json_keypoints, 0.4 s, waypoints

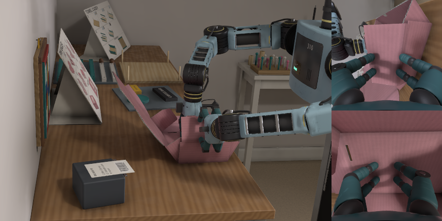R 466 -45 17, 0 -1 -100, -6 100 -1, 31, tips 19 -25 130, 19 23 130, -19 23 130, -19 -24 130. L 454 114 109, 6 -91 -41, -3 40 -91, 46, tips 19 31 119, 19 -30 119, -19 -30 121, -19 28 119. Base. Camera 814 1454 661, -16 -93 -34, -99 15 6
{"right": {"points": [466.3, -44.7, 136.5, 468.0, -70.9, 16.7, 464.7, -19.7, 16.4], "thumb": [18.8, -24.9, 130.1], "index": [18.6, 22.7, 129.7], "middle": [-18.6, 23.0, 129.7], "ring": [-18.6, -24.5, 130.0]}, "left": {"points": [447.0, 223.8, 157.3, 453.4, 127.6, 78.7, 455.4, 101.1, 138.6], "thumb": [18.5, 31.4, 119.3], "index": [18.6, -30.3, 119.3], "middle": [-18.6, -30.5, 120.5], "ring": [-18.6, 28.0, 118.8]}, "base": [0.0, 0.0, 0.000]}

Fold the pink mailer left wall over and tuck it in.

{"right": {"points": [466.7, -45.8, 128.2, 468.1, -74.5, 8.3, 464.4, -17.5, 8.2], "thumb": [18.8, -26.0, 130.9], "index": [18.6, 26.8, 130.9], "middle": [-18.6, 26.8, 131.0], "ring": [-18.6, -26.6, 130.9]}, "left": {"points": [448.7, 201.0, 148.8, 454.4, 118.9, 57.0, 456.6, 86.5, 103.8], "thumb": [18.5, 28.5, 112.4], "index": [18.6, -28.3, 112.6], "middle": [-18.6, -28.5, 112.1], "ring": [-18.6, 29.3, 112.3]}}
